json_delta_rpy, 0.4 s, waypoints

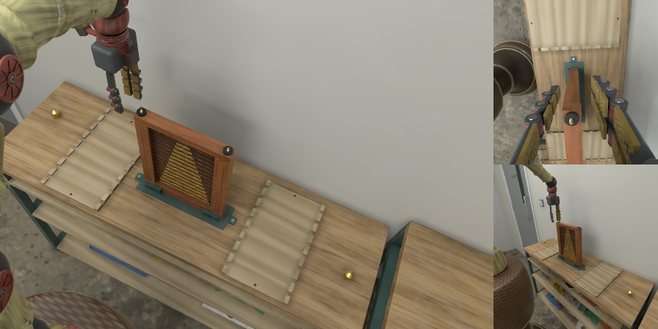R 588 194 353, 0 -1 -100, 100 1 0, 46. Base. Camera 72 -278 1103, 54 15 -83, 42 -90 12

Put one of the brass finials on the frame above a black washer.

{"arm": {"position": {"x": 19.3, "y": 120.2, "z": -94.4}, "rotation": {"roll": 0.6, "pitch": -0.4, "yaw": 0.0}}, "base": {"forward": 0.0, "left": -0.1, "turn_left": 0.0}}
